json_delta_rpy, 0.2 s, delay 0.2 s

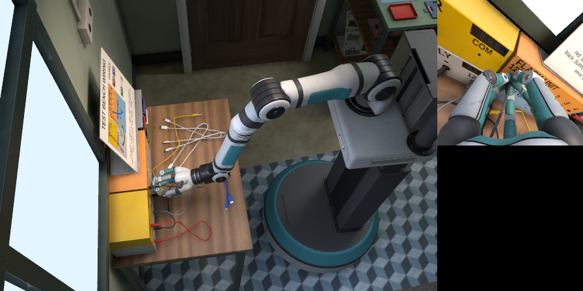R 800 102 905, 97 3 -26, -5 -95 -30, 5, tips 0 -11 145, 10 -3 146, 6 8 146, -6 9 147, -11 -4 146. Base. Camera 629 781 2360, -5 -49 -87, -99 11 0

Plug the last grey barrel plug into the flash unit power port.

{"arm": {"position": {"x": -5.6, "y": -0.2, "z": -0.5}, "grip": 0.00, "thumb": {"thumb_x": 0.0, "thumb_y": -1.4, "thumb_z": 1.1}, "index": {"index_x": 1.2, "index_y": -0.9, "index_z": 1.2}, "middle": {"middle_x": 1.2, "middle_y": 0.8, "middle_z": 1.1}, "ring": {"ring_x": -1.1, "ring_y": 1.7, "ring_z": 1.2}, "little": {"little_x": -1.4, "little_y": -0.2, "little_z": 1.3}}}
